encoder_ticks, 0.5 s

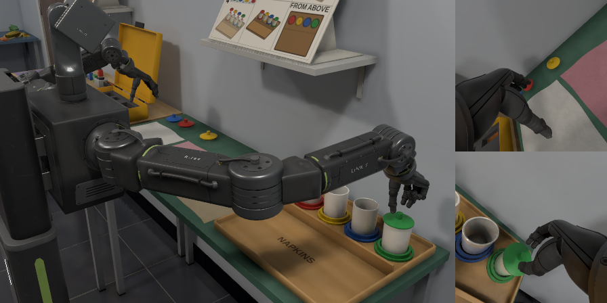R joints 98 71 -93 64 95 -58 -8, 579 -543 131, 0 0 -100, 100 -1 0, 35, tips 13 15 104, 20 63 106, 5 63 105, -8 34 55, -18 33 50. L joints 133 98 -111 124 81 -78 27, 415 403 182, 0 0 -100, -100 0 0, 81, tips 13 10 103, 18 -89 104, 3 -90 105, -11 -90 102, -24 -88 86. Torso joints 608. Base. Camera -233 -999 645, 54 74 -41, 81 -59 0
3161,2858,988,2781,3130,1387,1963,35,13,15,104,20,63,106,5,63,105,-8,34,55,-18,33,50,3567,3164,785,3455,2970,1156,2350,81,13,10,103,18,-89,104,3,-90,105,-11,-90,102,-24,-88,86,608,0,0,2048

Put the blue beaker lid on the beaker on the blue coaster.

3216,2868,932,2972,3035,1389,2174,34,13,15,104,20,63,106,5,63,105,-8,34,55,-18,33,50,3567,3164,785,3454,2970,1155,2350,81,13,10,103,18,-89,104,3,-90,105,-11,-90,102,-24,-88,86,608,0,0,2048
